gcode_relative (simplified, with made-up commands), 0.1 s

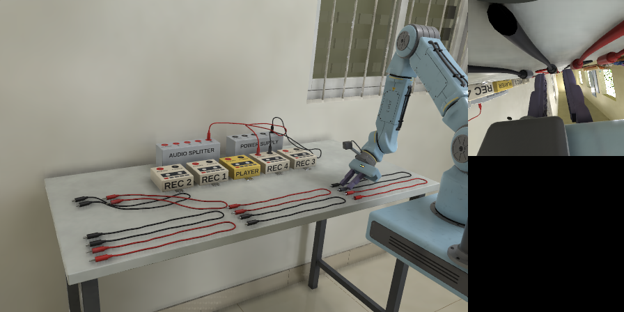R 434 33 23, 1 77 -64, -100 2 1, 20. Base. Camera -400 957 519, 81 -48 -33, -50 -87 5

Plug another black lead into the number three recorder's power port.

G91 G1 X-0.3 Y-0.3 Z-2.0
